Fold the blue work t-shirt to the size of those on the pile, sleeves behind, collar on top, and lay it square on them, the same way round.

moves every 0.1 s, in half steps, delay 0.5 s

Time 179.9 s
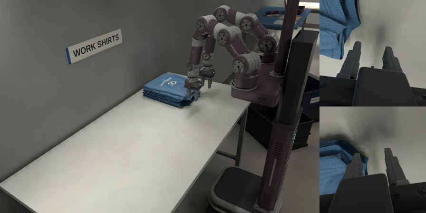C530 R573709670500600500582500442043e590584661 L544708626500600499582500443042e559586606

R502486500 L502486498
R502484500 L502484498
R502484498500494500500 L502484498500496498500
R502482498500486500500 L502482498500490498500
R502478498500482500500 L500478496500486500500
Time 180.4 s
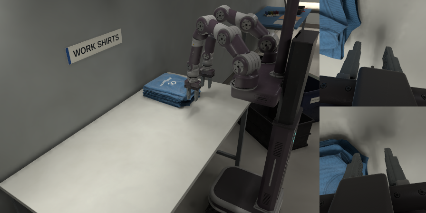C530 R573708670500600500582500442043e590584661 L544708626500600499582500443042e559586606

R504476498500480500500 L502478496500482500500
R504476498500478500500 L502478496500482500500
R504476498500476500500 L502476496500482500500
R504474498500476500500 L502474496500480500500
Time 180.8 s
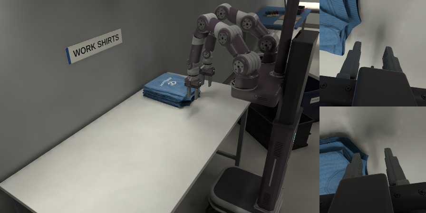C530 R574705670500600500584500445043e592582660 L544705626500600499583499444042e559583605

R504472498500474500500 L502472496500478500500
R504472500500472500500 L502472494500478500500
R506472500500472500500 L502472494500478500500
R506470500500472500500 L504472494500478500500
